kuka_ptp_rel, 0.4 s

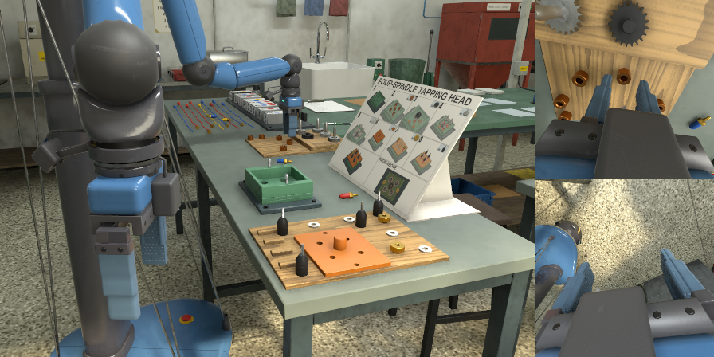R joints 70 27 79 0 -106 -70, 258 -698 156, 0 0 -100, 0 -100 0, 94. L joints 31 7 90 0 -97 -11, 423 418 54, 0 0 -100, 34 -94 0, 36. Torso joints 770. Base. Camera 412 -1112 415, -4 94 -33, 100 4 0

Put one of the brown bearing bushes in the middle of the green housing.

L: PTP_REL {A1 0.06, A2 0.14, A3 -1.58, A4 0.00, A5 1.42, A6 -0.06}
